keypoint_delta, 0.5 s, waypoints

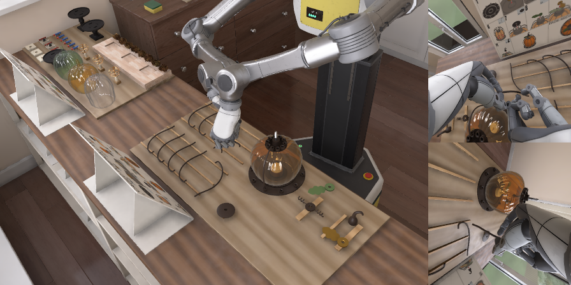R -76 969 1020, -40 60 -70, 92 25 -31, 0, tips 18 38 122, 19 61 124, 7 49 68, -12 47 60. L -51 934 985, 16 93 34, 45 -37 81, 0, tips 18 -43 121, 20 -58 123, 7 -47 70, -12 -42 64. Base. Camera 1903, -7 69 72, 99 10 0

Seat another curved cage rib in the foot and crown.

R484472506494541553506543544t499495500i499507500m499498511r501497510 L503509484492505495496505483t501492497i501509495m500500500r500500500 B500500500
